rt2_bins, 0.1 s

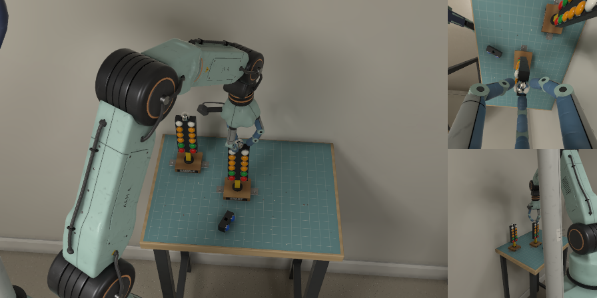R 479 -80 213, 0 0 -100, 100 -5 0, 31, tips 0 -23 147, 20 12 147, -21 12 147. Base. Camera -310 -398 1149, 60 27 -75, 42 -91 0

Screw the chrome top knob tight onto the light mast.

0 129 128 128 128 127 172 200 128 128 128 128 128 128 128 128 128 128 128 128
